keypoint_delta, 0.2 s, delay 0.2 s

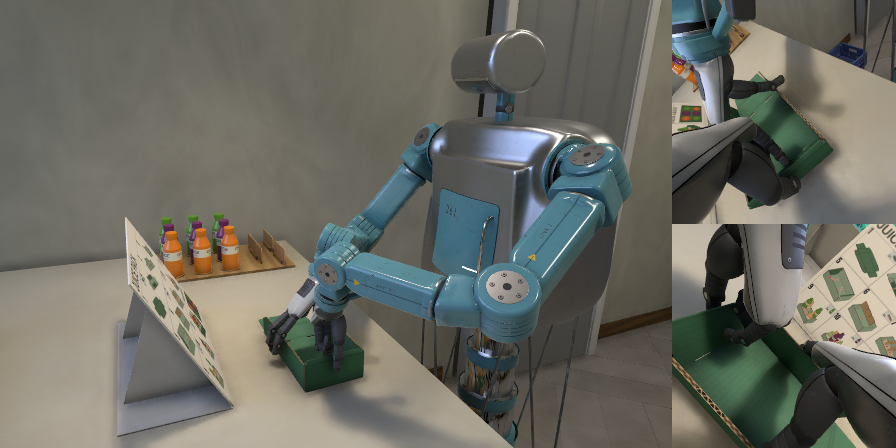R -47 527 931, 13 99 8, -84 15 -53, 96, tips 15 -37 105, 22 131 107, 4 130 108. L 5 511 819, 13 95 -27, 42 -30 -86, 7, tips 15 -32 123, 15 -66 125, 7 -43 71. Base. Camera 1408, 1 27 96, 100 -2 0

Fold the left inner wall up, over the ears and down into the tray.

R506516503492507496489497497t506513508i500497501m500500501 L507499480483514537486505531t500499500i501509498m500500500 B500500500
